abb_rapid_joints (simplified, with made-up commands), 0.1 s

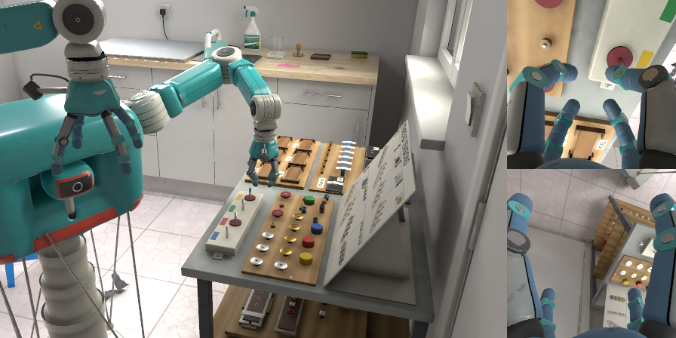R joints 142 42 -101 71 139 -99 -35, 437 -88 1157, 0 0 -100, 0 100 0, 126, tips 0 -73 123, 72 0 123, 0 72 123, -72 0 123. L joints 104 112 -103 125 -77 78 -64, 329 454 878, -1 -1 -100, -7 -100 1, 40, tips 0 27 123, 27 0 123, 0 -27 123, -27 0 123. Torso joints 320. Base. Camera 1072 -431 1450, -60 68 -42, 75 67 2
T_ROB_R: MoveAbsJ [142.1,42.2,-100.7,71.4,139.3,-98.9,-35.5], v10, fine, tool0;
T_ROB_R: g_MoveTo 126.1;
T_ROB_R: Set_thumb [0.0,-72.6,123.2];
T_ROB_R: Set_index [72.4,0.0,123.3];
T_ROB_R: Set_middle [0.0,72.4,123.3];
T_ROB_R: Set_ring [-72.4,0.0,123.3];
T_ROB_L: MoveAbsJ [103.5,111.5,-102.9,125.3,-77.4,78.3,-63.7], v10, fine, tool0;
T_ROB_L: g_MoveTo 40.4;
T_ROB_L: Set_thumb [0.0,27.1,122.5];
T_ROB_L: Set_index [27.1,0.0,123.1];
T_ROB_L: Set_middle [0.0,-26.8,122.5];
T_ROB_L: Set_ring [-26.9,0.0,123.2];
Set_torso [320.5];
Set_base [0.0,0.0,0.0];

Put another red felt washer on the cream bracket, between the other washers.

T_ROB_L: MoveAbsJ [100.6,109.9,-103.4,115.0,-76.7,77.2,-73.3], v500, fine, tool0;
T_ROB_L: g_MoveTo 41.7;
T_ROB_L: Set_thumb [0.0,26.7,122.5];
T_ROB_L: Set_index [27.8,0.0,123.1];
T_ROB_L: Set_middle [0.0,-27.7,122.5];
T_ROB_L: Set_ring [-27.6,0.0,123.2];
